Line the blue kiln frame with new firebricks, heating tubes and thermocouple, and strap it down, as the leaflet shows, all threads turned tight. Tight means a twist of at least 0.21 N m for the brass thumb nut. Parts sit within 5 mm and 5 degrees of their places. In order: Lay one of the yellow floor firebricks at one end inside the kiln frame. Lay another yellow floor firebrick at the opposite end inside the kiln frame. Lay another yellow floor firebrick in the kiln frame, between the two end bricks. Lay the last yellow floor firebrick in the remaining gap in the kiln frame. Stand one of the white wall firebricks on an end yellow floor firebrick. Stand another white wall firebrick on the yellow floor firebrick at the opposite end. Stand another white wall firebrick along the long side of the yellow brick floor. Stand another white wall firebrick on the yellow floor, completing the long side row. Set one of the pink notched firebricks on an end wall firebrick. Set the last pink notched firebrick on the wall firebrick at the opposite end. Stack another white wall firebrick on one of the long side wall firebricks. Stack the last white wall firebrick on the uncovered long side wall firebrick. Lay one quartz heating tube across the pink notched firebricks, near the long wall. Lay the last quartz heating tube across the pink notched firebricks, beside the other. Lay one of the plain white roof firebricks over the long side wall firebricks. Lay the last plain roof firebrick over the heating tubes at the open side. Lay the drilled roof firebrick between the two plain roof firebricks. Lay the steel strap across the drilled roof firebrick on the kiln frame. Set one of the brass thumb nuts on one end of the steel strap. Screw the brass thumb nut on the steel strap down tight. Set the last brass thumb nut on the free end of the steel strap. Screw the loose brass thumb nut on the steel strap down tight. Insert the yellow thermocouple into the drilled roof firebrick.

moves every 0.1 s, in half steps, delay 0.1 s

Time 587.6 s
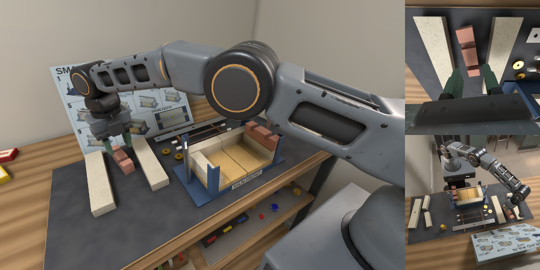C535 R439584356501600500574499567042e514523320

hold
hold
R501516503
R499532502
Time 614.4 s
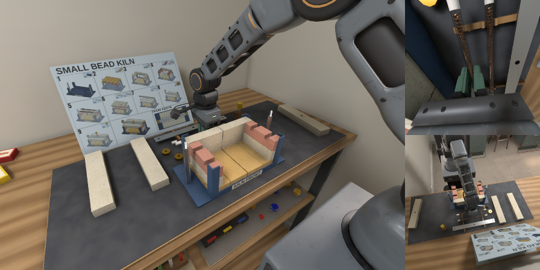C535 R503587384500600500448500586010e547490329

R522388466
R537402441
R551428416
R558456404
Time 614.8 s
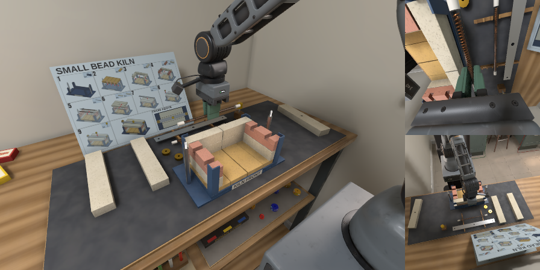C535 R510566372500600501448499586010e559476315

R554488411
R542516428
R524534459
R508538486
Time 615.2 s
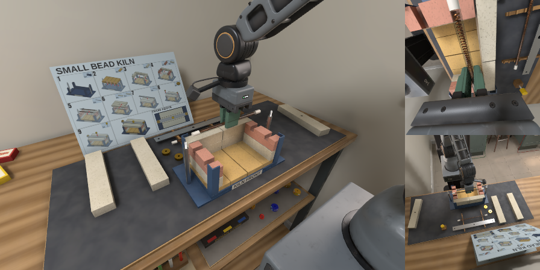C535 R519568356500600501448499586010e567471304

R501526498
hold
hold
hold
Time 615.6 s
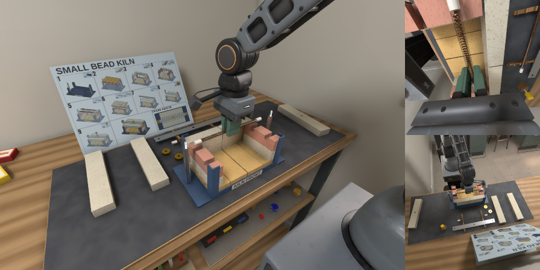C535 R519571356500600500448500586010e566472306

R500512500
R502524501
R502528501
R500524500
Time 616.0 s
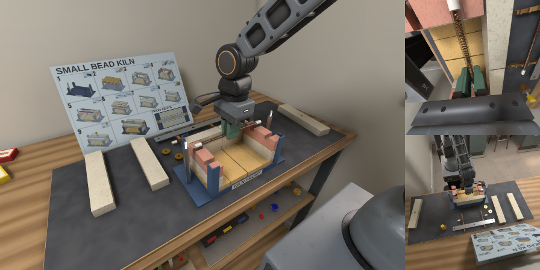C535 R519575356500600500448500586010e564472307

R501520498
R500516500
hold
hold
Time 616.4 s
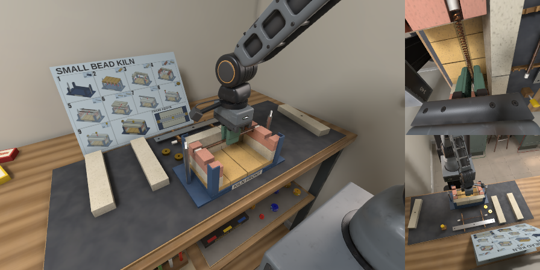C535 R519578356500600500448500586010e563473309

hold
R500500500498500499511
hold
hold
hold
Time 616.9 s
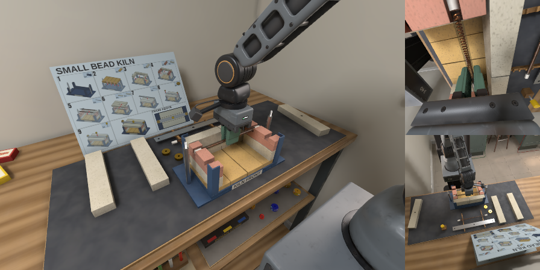C535 R519578356501600499448501586018e562473309

hold
hold
R500490500
R500474500
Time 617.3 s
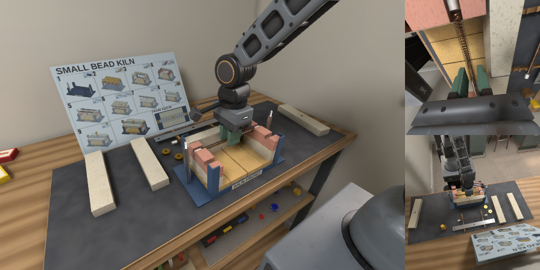C535 R519578356501600499448501586021e563473309

R491464516502500501510
R476462541
R461472567
R446488589
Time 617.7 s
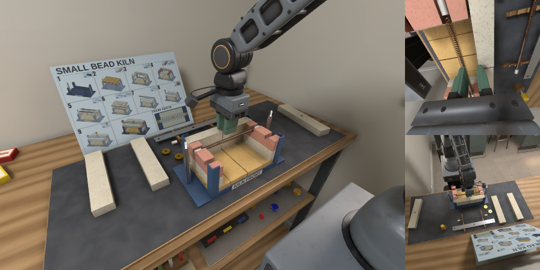C535 R514570365500600500448500586021e561474311

R440506599
R440524599
R448546588
R458566572
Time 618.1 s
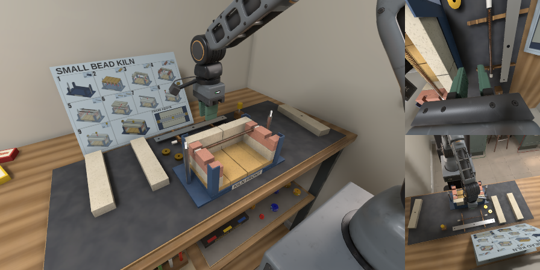C535 R502575385501600500448501586031e550487327

R469570549
R483560525
R495538509
hold
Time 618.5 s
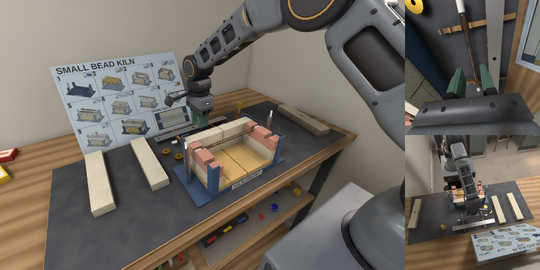C535 R498587392501600500448501586031e544496335

hold
R501500498
hold
R500510500
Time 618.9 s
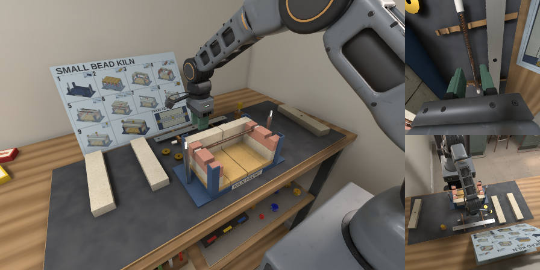C535 R498588392500600500448500586031e544496335

R500524500
R500536500
R500540500
R500534500
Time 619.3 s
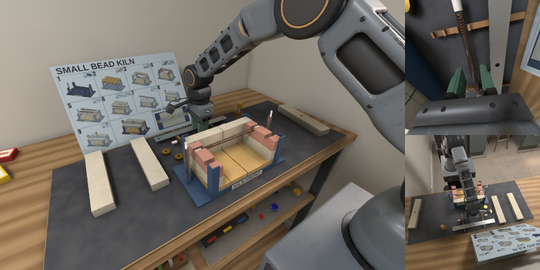C535 R498594392500600500448500586031e542499336

R500522500
R500512500500500500497
hold
hold
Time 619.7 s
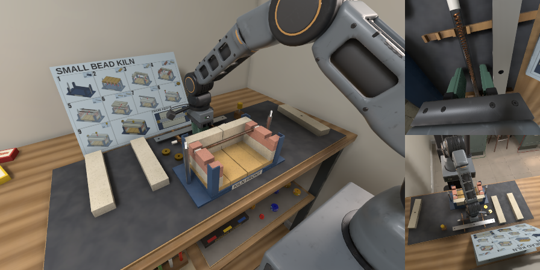C535 R498598392501600500448500586031e542501337

hold
R500498500500500500497
hold
R500500500500500500497
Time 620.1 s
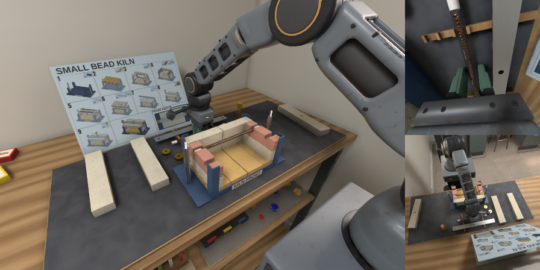C535 R498598392501600500448500586025e542501337

hold
R500500500500500500497
hold
R500500500500500500497
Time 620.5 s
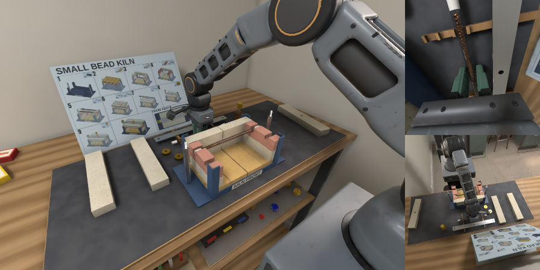C535 R498598392501600500448500586019e542501337

hold
R500500500500500500497
hold
R500500500500500500497
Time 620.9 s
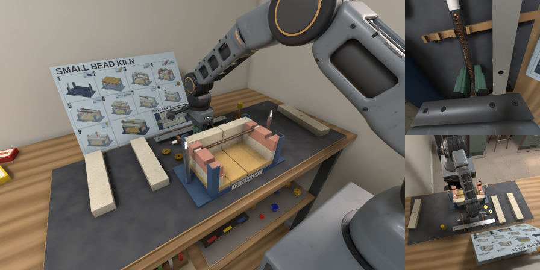C535 R498598392501600500448500586013e542501337

hold
R500500500500500500497
hold
R500488500
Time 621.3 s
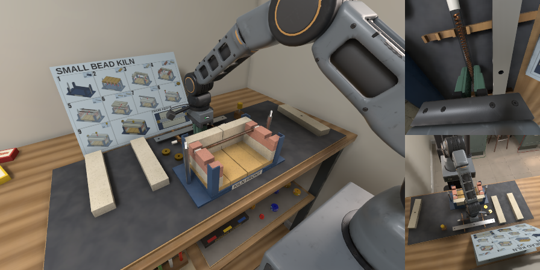C535 R498598392501600500448500586010e542501337

R500468500
R501444498
R504424498
R514418480
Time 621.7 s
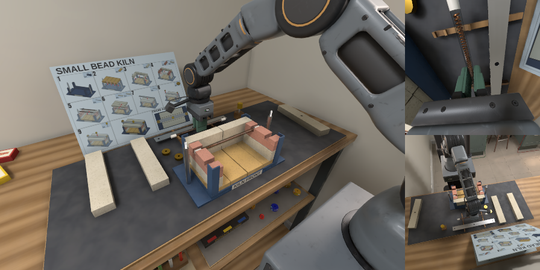C535 R498587392501600500448500586010e544496334

R530422453
R543430426
R552440412
R557450403
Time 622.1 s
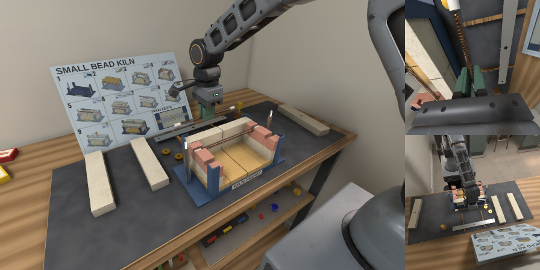C535 R506571378500600501448500586010e554481321

R560458401
R561466399
R561476396
R556494405
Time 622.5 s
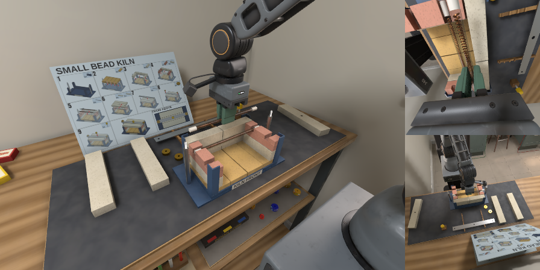C535 R519564356500600501448500586010e569470302

R547514423
R531530451
R513540478
R501532494
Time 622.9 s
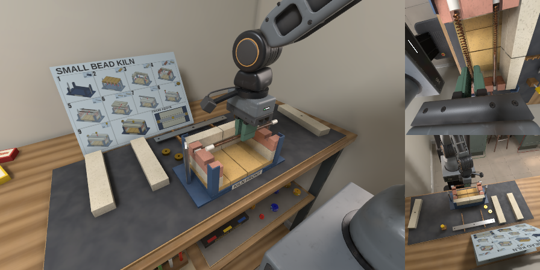C535 R526569344500600500448500586010e574469296

R500516500
hold
hold
hold
R500512500
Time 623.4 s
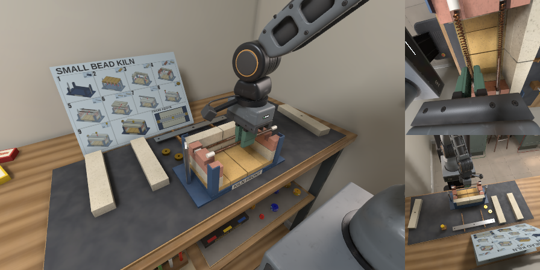C535 R526571344501600500448500586010e573469297

R500524500
R500528500
R500524500
R500520500
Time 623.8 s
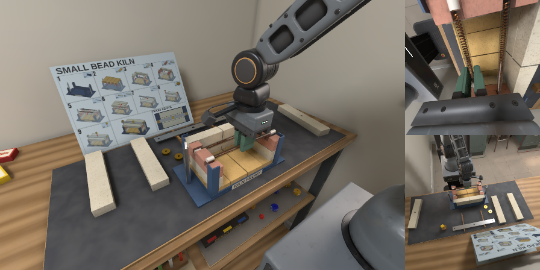C535 R526576344501600500448500586010e570470300

R500514500
R500508500
hold
hold
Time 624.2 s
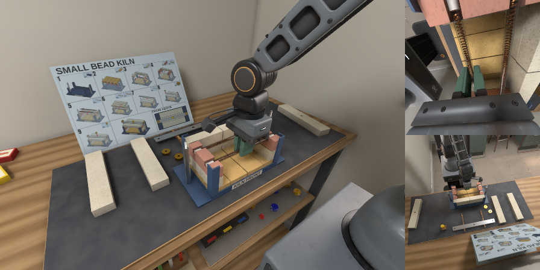C535 R526578344501600500448500586010e569470301

R500500500500500500511
hold
hold
hold
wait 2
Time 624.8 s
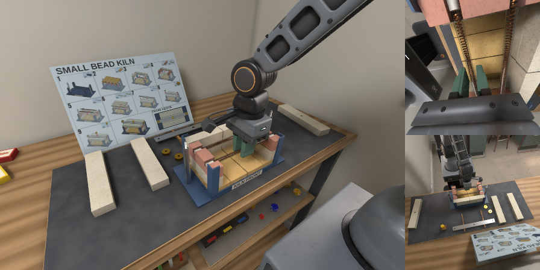C535 R526578344501600500448500586021e569470301

R500488500
R500468500
R486450504500510500540
R460438509500526500500
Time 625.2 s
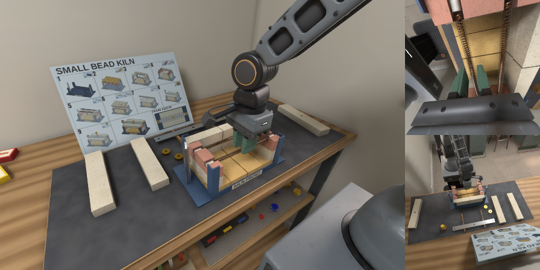C535 R525572344500600500451500587030e572469298

R432444513500544500500
R414460517500556500500
R403482520498562499500
R397496521500566500500
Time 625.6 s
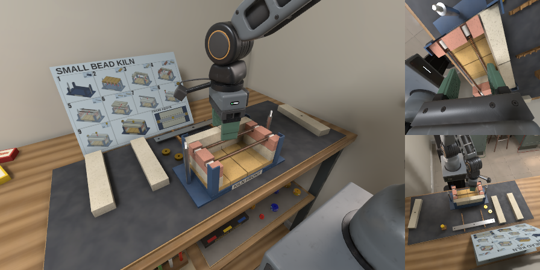C535 R508563348501600500488500599061e564471302

R398506519500566500500
R399512518499566502500
R400520520501566503500
R400528520502564501500
